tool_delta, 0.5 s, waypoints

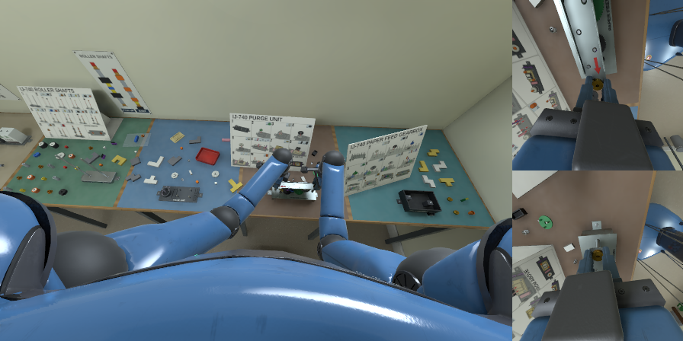R 288 810 380, 0 100 0, 5 0 -100, 21. L 99 810 390, 0 100 0, -43 0 -90, 21. Base. Camera 1726, 0 87 50, 100 0 0

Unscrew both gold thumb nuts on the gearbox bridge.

R499501500499499376479 L500501500500500376479 B500500500
